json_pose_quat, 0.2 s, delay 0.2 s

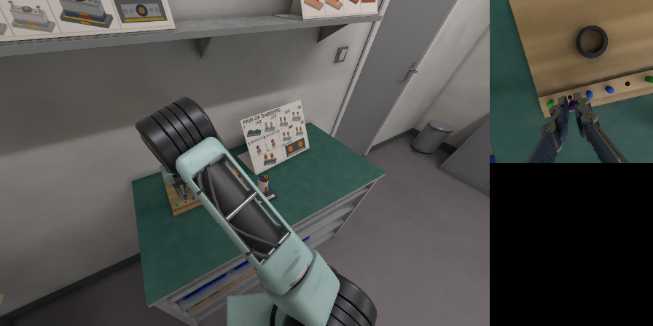R 512 361 81, 8 5 -100, 42 -91 -1, 11. Base. Camera 2 130 735, 72 -5 -69, -7 -100 0
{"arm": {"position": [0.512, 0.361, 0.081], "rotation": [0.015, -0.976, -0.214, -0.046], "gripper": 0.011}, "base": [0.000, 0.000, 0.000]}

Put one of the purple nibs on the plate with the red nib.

{"arm": {"position": [0.507, 0.285, 0.133], "rotation": [0.014, -0.963, -0.266, -0.047], "gripper": 0.008}}
